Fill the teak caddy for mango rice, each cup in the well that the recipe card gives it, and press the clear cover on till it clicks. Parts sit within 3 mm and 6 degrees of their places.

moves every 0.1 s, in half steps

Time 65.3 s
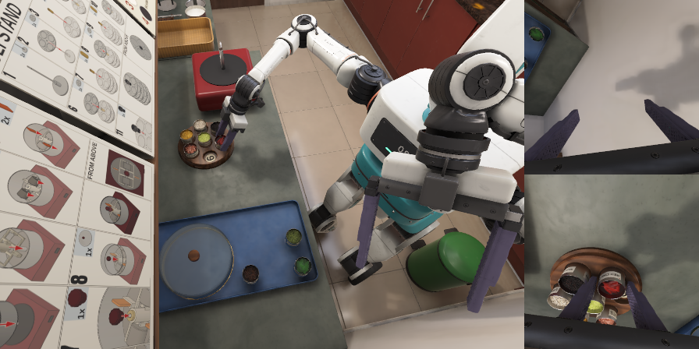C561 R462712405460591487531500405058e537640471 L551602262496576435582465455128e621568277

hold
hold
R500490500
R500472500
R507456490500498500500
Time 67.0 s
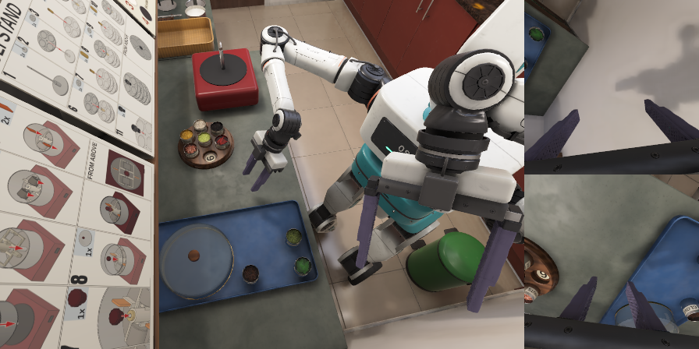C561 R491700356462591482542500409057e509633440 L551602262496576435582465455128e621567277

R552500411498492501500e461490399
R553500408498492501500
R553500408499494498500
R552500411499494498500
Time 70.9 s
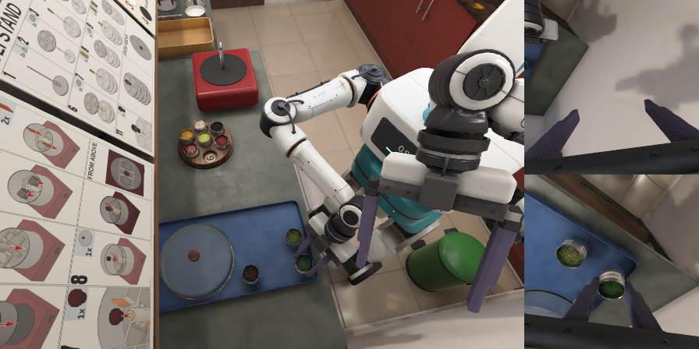C561 R530702289465590475558500419049e510633367 L551602262496576435582465455128e621567277

R461448552502504499500
R442474574500506500500
R436490582500508500500
R436498584500508500500
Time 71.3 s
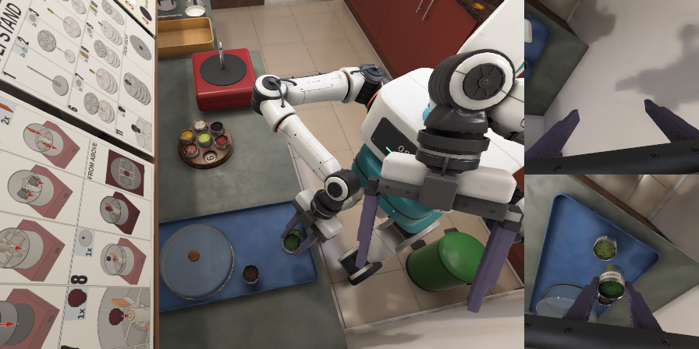C561 R519695304465591476555500416049e503628384 L551602262496576435582465455128e621567277

R436500584502508499500
R434500585502508499500
R434500585502508499500
R436500584500508500500
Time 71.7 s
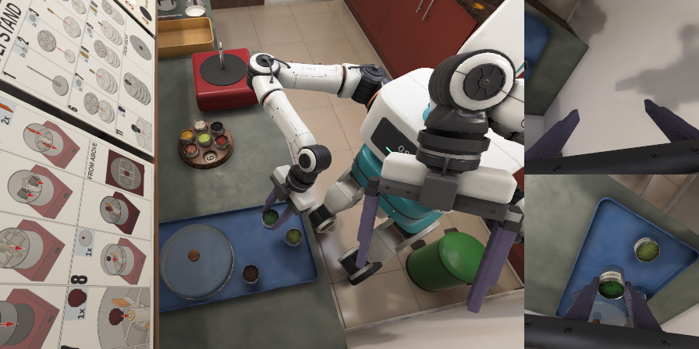C561 R504695323464591479550499413049e500630406 L551602262496576435582465455128e621567277

R436500584501506502500
R434500585502506501500e518504593
R436500582502508499500e523504589
R436500582500508500500e529506589
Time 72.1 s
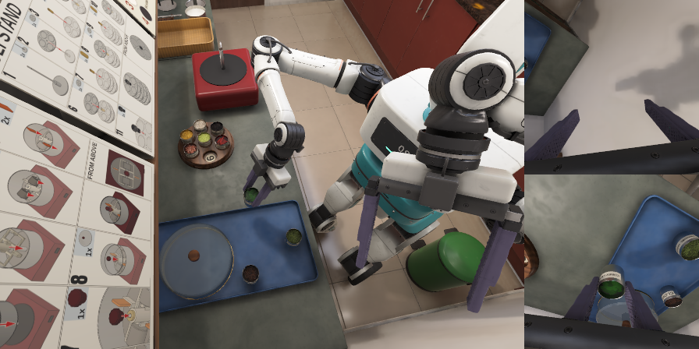C561 R490694341463591481545500411049e504631428 L551602262496576435582465455128e621567277

R436502584500508500500
R434500585501508502500
R434500585501508502500
R436500584500508500500
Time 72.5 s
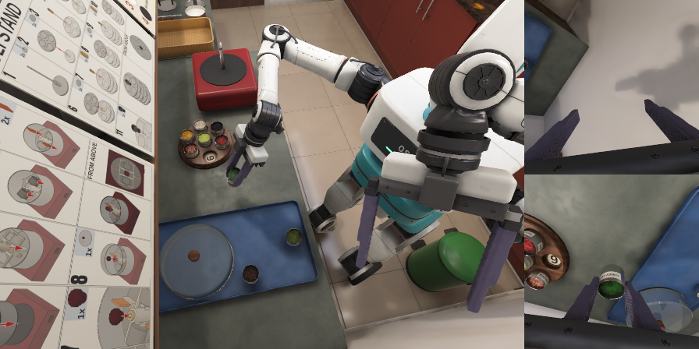C561 R475695360461591483540500408049e512634446 L551602262496576435582465455128e621567277

R436500584502508499500
R436502582502508499500
R436504582501508502500
R441508579501508502500
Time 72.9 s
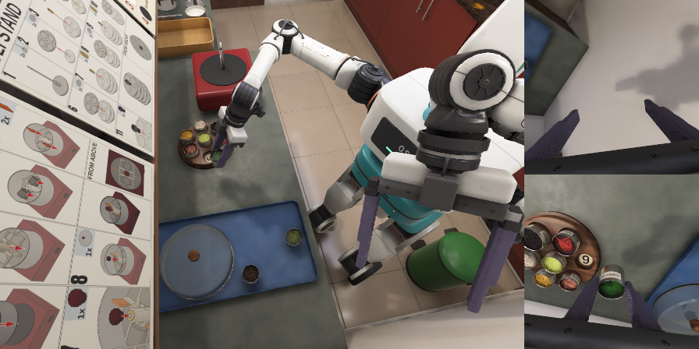C561 R461695378461591485535500406049e520636456 L551602262496576435582465455128e621567277

R447510571
R457510554500504500500
R471508537500504500500
R485504521
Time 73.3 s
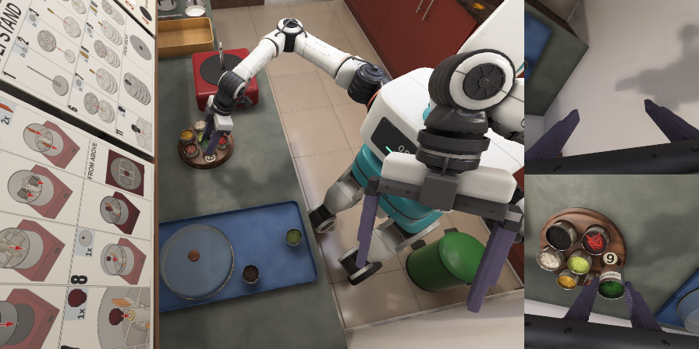C561 R451697391461591486532499405049e523637460 L551602262496576435582465455128e621567277

R494502508501502502500
hold
hold
hold
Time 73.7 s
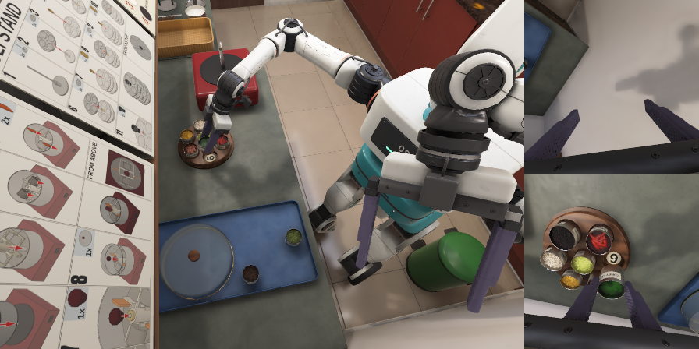C561 R451698392460591487531500405049e523637460 L551602262496576435582465455128e621567277

R502518499
R502536499
R500544500
R500544500
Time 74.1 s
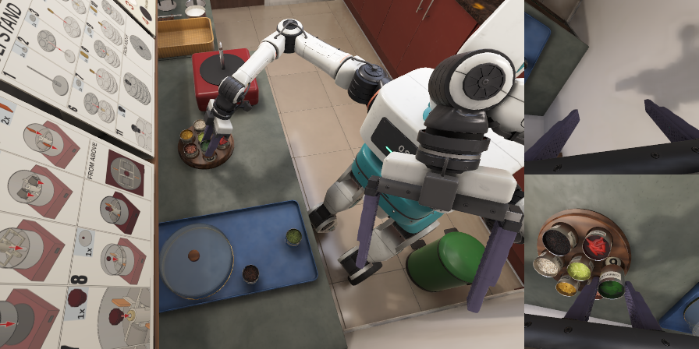C561 R451704392460591487531500405049e523639460 L551602262496576435582465455128e621567277

R501538502
R501532502
R500522500
R500514500
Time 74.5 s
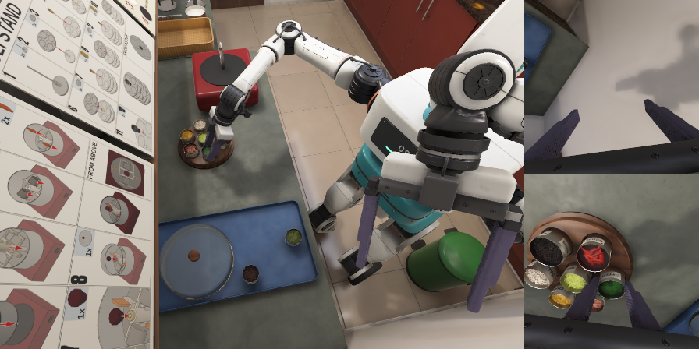C561 R451711392460591487531500405049e523640460 L551602262496576435582465455128e621567277

R500506500
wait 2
R500502500500500500510
R500502500500500500508
hold
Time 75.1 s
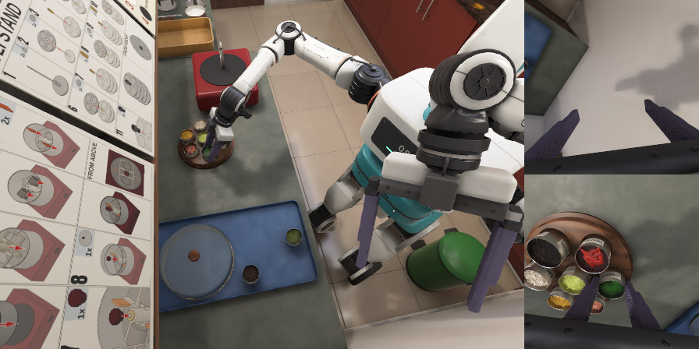C561 R451712392459590487531500405049e523640460 L551602262496576435582465455128e621567277

hold
R500500500
hold
R500488500
